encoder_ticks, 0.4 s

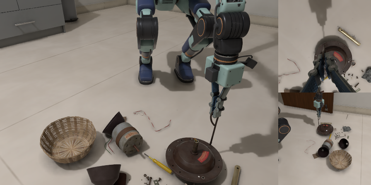R joints -2 85 1 65 3 31 72, 589 38 211, -2 5 -100, 96 30 0, 4. Torso joints 4. Camera 1139 -259 636, -85 7 -53, 8 100 0
2029,3014,2064,2791,2079,2400,2870,4,4

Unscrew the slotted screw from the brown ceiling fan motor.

2046,3027,2103,2759,1992,2430,2675,0,4
